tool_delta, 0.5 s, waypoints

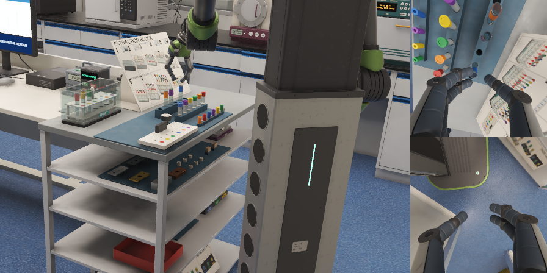R 411 722 1535, 0 100 0, -32 0 95, 39, tips 0 -29 145, 12 28 147, -12 28 147. L -78 439 1941, 0 100 0, -98 0 21, 20, tips 0 19 146, 12 -18 147, -12 -18 147. Base. Camera 1435, 2 33 94, 100 -7 0

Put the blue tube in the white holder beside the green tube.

R500500500500500500501t500500500 L494493532500500499499t500499500i500500500m500499500 B500500500
